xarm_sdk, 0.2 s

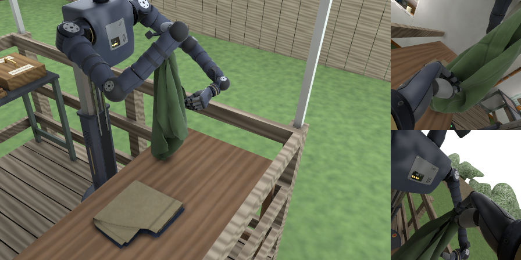R 392 -22 635, -35 35 -87, -61 62 49, 0, tips 15 42 124, 21 50 126, 5 48 126, -12 47 122, -28 49 109. L 434 70 322, -81 -53 -25, -55 84 -1, 0, tips 15 -38 125, 21 -50 126, 5 -48 126, -12 -47 122, -28 -49 109. Base. Camera 1187 -1194 1224, -39 71 -59, 87 49 2
right.set_servo_cartesian([392.2, -21.8, 634.9, 150.6, -0.1, -135.2])
right.set_gripper_position(0)
right.move_thumb(15.2, 41.6, 124.1)
right.move_index(21.3, 50.2, 125.6)
right.move_middle(4.7, 48.0, 125.6)
right.move_ring(-12.4, 46.7, 122.1)
right.move_little(-28.0, 49.2, 109.4)
left.set_servo_cartesian([434.4, 70.5, 322.1, -177.6, -75.3, -149.0])
left.set_gripper_position(0)
left.move_thumb(14.7, -38.0, 124.9)
left.move_index(21.2, -50.3, 125.6)
left.move_middle(4.5, -48.3, 126.3)
left.move_ring(-12.2, -47.4, 121.9)
left.move_little(-27.9, -49.4, 109.3)
base.move(0.0, 0.0, 0.0)

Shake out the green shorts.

right.set_servo_cartesian([393.3, -26.2, 633.7, 151.2, 0.1, -137.3])
right.move_thumb(21.4, 82.9, 98.5)
right.move_index(18.1, 24.2, 111.8)
right.move_middle(5.9, 34.4, 117.3)
right.move_ring(-12.4, 46.5, 122.0)
right.move_little(-27.6, 49.6, 109.4)
left.set_servo_cartesian([442.2, 77.1, 328.4, -175.9, -72.9, -149.9])
left.move_thumb(21.6, -82.6, 98.3)
left.move_index(18.2, -24.7, 111.8)
left.move_middle(5.1, -34.2, 118.0)
left.move_ring(-12.2, -47.6, 121.8)
left.move_little(-27.9, -49.6, 109.2)
